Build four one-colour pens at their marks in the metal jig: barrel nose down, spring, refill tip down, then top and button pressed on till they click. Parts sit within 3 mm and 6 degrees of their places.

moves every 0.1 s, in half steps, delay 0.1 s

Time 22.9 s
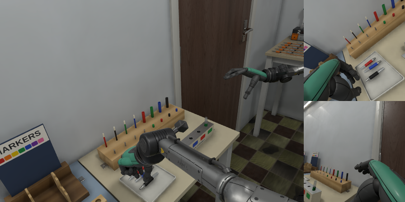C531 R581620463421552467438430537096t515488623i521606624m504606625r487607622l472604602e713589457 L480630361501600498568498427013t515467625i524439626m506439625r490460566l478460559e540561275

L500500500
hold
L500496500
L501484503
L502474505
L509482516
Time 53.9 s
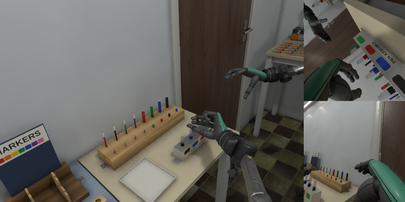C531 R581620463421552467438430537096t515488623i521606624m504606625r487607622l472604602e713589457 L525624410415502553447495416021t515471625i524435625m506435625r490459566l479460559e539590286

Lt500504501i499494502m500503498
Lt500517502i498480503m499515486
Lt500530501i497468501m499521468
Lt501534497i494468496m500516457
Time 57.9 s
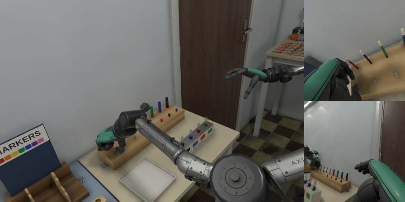C531 R581620463421552467438430537096t515488623i521606624m504606625r487607622l472604602e713589457 L451639399491599505586511450006t517468606i518438608m506457574r490460566l479461560e530593318

L500512500500500500500
L501504498
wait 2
L500500500t500497500i500503500
Lt500495500i500505500
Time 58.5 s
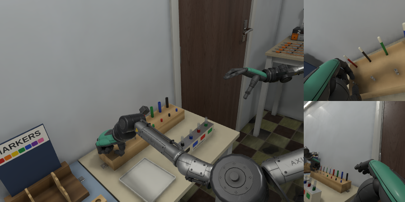C531 R581620463421552467438430537096t515488623i521606624m504606625r487607622l472604602e713589457 L451641399491599505586510450006t517468606i518438608m506457574r490460566l479461560e531594319

hold
Li501505500
Li501505500
Lt500499500i501505500
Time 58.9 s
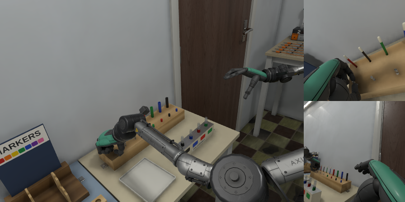C531 R581620463421552467438430537096t515488623i521606624m504606625r487607622l472604602e713589457 L451642399491599505586510450000t517464606i519443608m506457574r490460566l479461560e531594319

Lt500502500
Lt500501499i500500499m500500499r500500499l500500499
Lt500499499i500501499r500500498
Lm500500498l500499498
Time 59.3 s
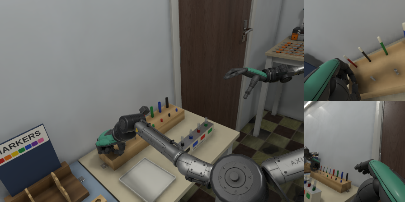C531 R581620463421552467438430537096t515488623i521606624m504606625r487607622l472604602e713589457 L451641399491599505586510450000t517465606i519446608m506457574r490460566l479461560e531594319

Li500502500r500500498
hold
hold
Li500501499
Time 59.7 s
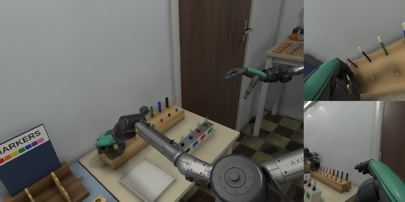C531 R581620463421552467438430537096t515488623i521606624m504606625r487607622l472604602e713589457 L451641399491599505586510450000t517464606i519447608m506457572r490459564l478460558e531594319

hold
hold
hold
hold
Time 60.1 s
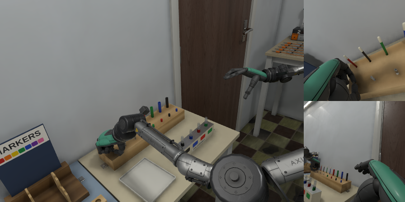C531 R581620463421552467438430537096t515488623i521606624m504606625r487607622l472604602e713589457 L451641399491599505586510450000t517464606i519447608m506457572r490460564l478460558e531594319

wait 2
L500496500
L502492501
L500486500
L500482500
L500478500
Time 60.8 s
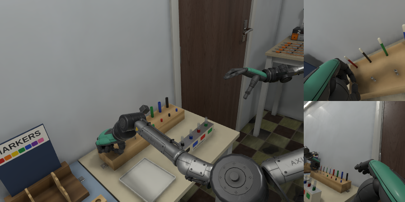C531 R581620463421552467438430537096t515488623i521606624m504606625r487607622l472604602e713589457 L451640399491599505586510450000t517464606i519447608m506457572r490460564l478460558e531593319

L503474499
L513466500500504500500
L529462502500508500500e497484473
L561464502500518500500
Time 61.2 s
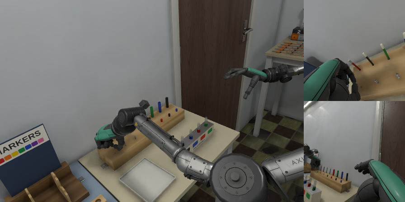C531 R581620463421552467438430537096t515488623i521606624m504606625r487607622l472604602e713589457 L453633399491599506585511448000t517464606i519447608m506457572r490460564l478460558e530591316

L588470503501528498500
L604480505499534497500
L606484506499534497500
L608488506499534497500
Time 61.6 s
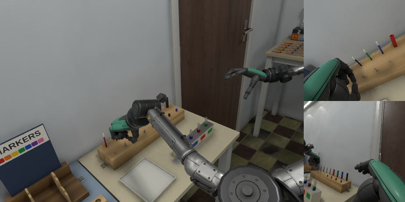C531 R581620463421552467438430537096t515488623i521606624m504606625r487607622l472604602e713589457 L469628400492599507575511435000t517464606i519447608m506457572r490460564l478460558e531589306

L609490504499534497500
L611490505499536497500
L608490506499536497500
L606496506499534496500
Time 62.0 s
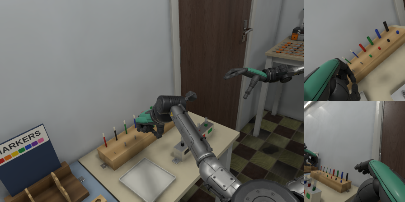C531 R581620463421552467438430537096t515488623i521606624m504606625r487607622l472604602e713589457 L495625402495600508554509416000t517464606i519447608m506457572r490460564l478460558e533586295

L598504505499530496500
L569518503501522498500
L537526503501514498500
L515520501
